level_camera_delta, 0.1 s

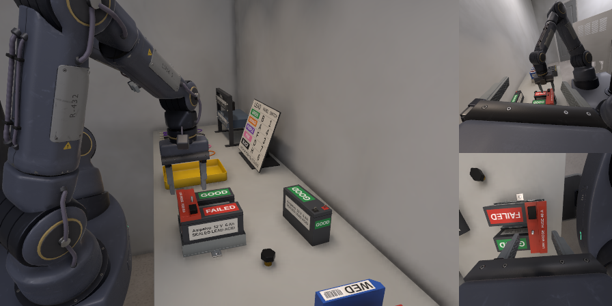R -117 330 657, 0 100 0, -97 0 -25, 66. L -230 93 911, 45 7 -89, -83 39 -39, 110. Camera 484, -1 35 94, 100 4 0

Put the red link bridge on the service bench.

R496504502500501500500 L500500500500500500500
